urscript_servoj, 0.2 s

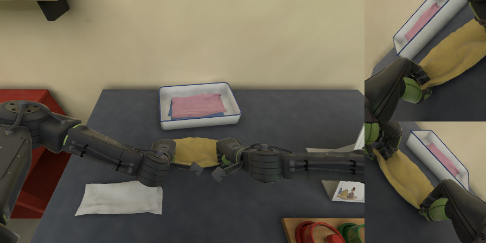R joints 66 55 -100 135 19 -66 78, 371 -136 28, 6 2 -100, 95 31 6, 0, tips 13 37 126, 17 49 125, 5 48 126, -13 47 122, -28 49 109. L joints 77 26 -113 126 22 -86 108, 380 42 15, 7 0 -100, -99 9 -7, 12, tips 15 -34 124, 21 -61 126, 4 -61 125, -13 -62 121, -27 -64 109. Torso joints 404. Base. Head 0 50. Camera 99 -1 569, 64 0 -77, 0 -100 0
servoj([1.1507, 0.9671, -1.7422, 2.3608, 0.3273, -1.1605, 1.3584]) # right
rq_move(255) # right
set_thumb([0.013, 0.037, 0.126]) # right
set_index([0.017, 0.049, 0.125]) # right
set_middle([0.005, 0.048, 0.126]) # right
set_ring([-0.013, 0.047, 0.122]) # right
set_little([-0.028, 0.049, 0.109]) # right
servoj([1.3400, 0.4515, -1.9721, 2.2010, 0.3880, -1.5022, 1.8881]) # left
rq_move(223) # left
set_thumb([0.015, -0.034, 0.124]) # left
set_index([0.021, -0.061, 0.126]) # left
set_middle([0.004, -0.061, 0.125]) # left
set_ring([-0.013, -0.062, 0.121]) # left
set_little([-0.027, -0.064, 0.109]) # left
set_torso([0.404])
set_base([0.000, 0.000, 0.0000])
set_head([-0.0005, 0.8730])

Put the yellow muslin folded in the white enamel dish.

servoj([1.1508, 0.9669, -1.7422, 2.3598, 0.3280, -1.1596, 1.3577]) # right
set_thumb([0.017, 0.064, 0.115]) # right
set_index([0.019, 0.036, 0.120]) # right
set_middle([0.005, 0.041, 0.123]) # right
set_ring([-0.013, 0.048, 0.122]) # right
set_little([-0.027, 0.050, 0.109]) # right
servoj([1.3378, 0.4512, -1.9746, 2.1924, 0.3834, -1.4970, 1.8863]) # left
rq_move(244) # left
set_thumb([0.015, -0.037, 0.125]) # left
set_index([0.021, -0.056, 0.126]) # left
set_middle([0.004, -0.057, 0.126]) # left
set_ring([-0.013, -0.058, 0.121]) # left
set_little([-0.027, -0.059, 0.109]) # left
set_base([0.000, 0.000, 0.0002])
